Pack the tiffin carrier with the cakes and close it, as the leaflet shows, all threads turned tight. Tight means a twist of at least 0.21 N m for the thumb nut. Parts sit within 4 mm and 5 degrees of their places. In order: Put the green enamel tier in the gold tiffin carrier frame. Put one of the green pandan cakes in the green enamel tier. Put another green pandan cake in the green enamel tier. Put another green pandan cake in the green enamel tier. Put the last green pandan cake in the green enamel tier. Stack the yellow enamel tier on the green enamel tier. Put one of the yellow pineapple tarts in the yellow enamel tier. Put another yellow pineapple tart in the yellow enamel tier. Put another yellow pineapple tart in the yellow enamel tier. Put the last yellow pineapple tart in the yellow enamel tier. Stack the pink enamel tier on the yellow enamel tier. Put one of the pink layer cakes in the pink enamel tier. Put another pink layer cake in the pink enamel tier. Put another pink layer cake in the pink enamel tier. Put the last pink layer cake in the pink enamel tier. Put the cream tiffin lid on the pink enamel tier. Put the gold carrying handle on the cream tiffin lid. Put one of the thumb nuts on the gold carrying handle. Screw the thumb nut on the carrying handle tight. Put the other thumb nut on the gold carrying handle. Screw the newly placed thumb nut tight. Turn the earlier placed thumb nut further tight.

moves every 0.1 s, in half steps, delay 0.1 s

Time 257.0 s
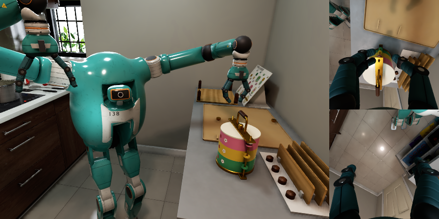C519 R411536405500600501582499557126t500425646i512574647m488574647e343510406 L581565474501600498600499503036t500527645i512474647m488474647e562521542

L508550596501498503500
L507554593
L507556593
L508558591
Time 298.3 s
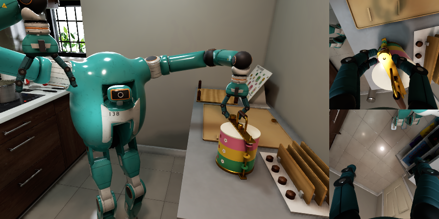C519 R411536405500600501582500557126t500425646i512574647m488574647e343510406 L577578457500600500595500470032t500526646i512477646m488477647e563527530

L500500500500394500500
L500500500500394500500
L500502500502392501500
L501500498500400500500
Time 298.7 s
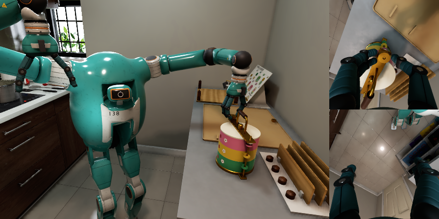C519 R410536405500600501582500557126t500425646i512574647m488574647e343510407 L577578457500600500587500549031t500525646i512477646m488477647e563525530

L500500500500438500500
hold
L500500500500496500500
hold
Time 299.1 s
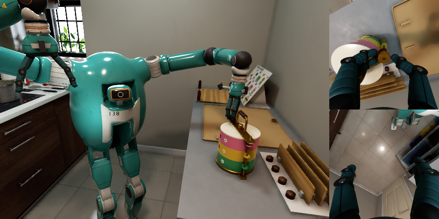C519 R411536405500600501582500557126t500425646i512574647m488574647e343510407 L577578457500600500555500584031t500525646i512477647m488477647e563525530

hold
Lt500496500i500504500m500504500
Lt500495500i500505500m500505500
Lt500495500m500505500
Lt500496499m500503499
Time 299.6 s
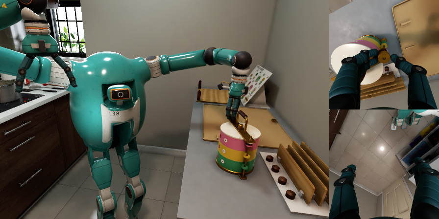C519 R411536405500600501582500557126t500425646i512574647m488574647e343510407 L577578457500600500554500584026t500522646i512479647m488479647e563525530

Lt500487495i500509497m500509497
Lt500480491i500514494m500515494
L500498500500508500500t500480491i500513494
L500498500500542500500i500513496m500515495
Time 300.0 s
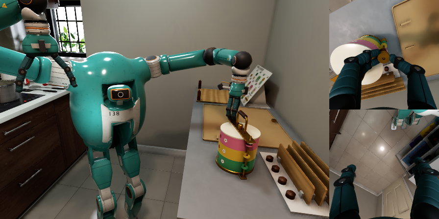C519 R411536405500600501582500557126t500425646i512574647m488574647e343510407 L577578458500600500554500584018t500518645i512484645m488483646e563525530

L498498499500576500500t500481492
L498498499500592500500i500513496e500498500
L498498499500598500500i500512495
L498498499500598500500t500483493i500511496m500513495
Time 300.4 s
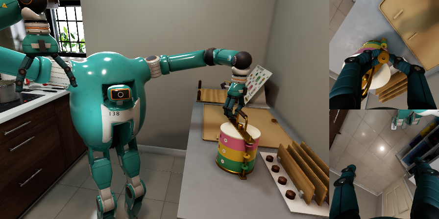C519 R411536405500600501582500557126t500425646i512574647m488574647e343510406 L577578457500600500587500549017t500518645i512485646m488484646e563525530

L498498499500596500500t500484494i500509497m500511496
L498498499500596500500t500485494
L497498501500596500500i500508497m500510497
L497498501500598500500t500486495i500507497m500509497
